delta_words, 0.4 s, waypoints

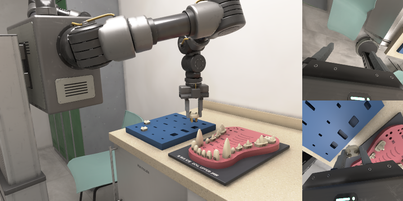R 160 288 936, 0 100 0, 100 0 6, 39. L -360 132 1416, 0 100 0, 65 0 -76, 110. Base. Camera 400, -1 23 97, 100 5 0

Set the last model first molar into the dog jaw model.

R right 64 up 18 away 1 cw 26 close 39 L right 0 B500500500
